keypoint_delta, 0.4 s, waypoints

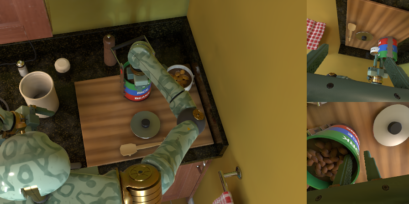R 17 1346 781, 0 100 0, 15 0 -99, 25. L -265 1233 539, 69 70 16, -22 -1 97, 110. Base. Camera 1489, 5 88 47, 100 -5 0

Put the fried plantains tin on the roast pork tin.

R509477500500500509500500489 L500500500 B500500500
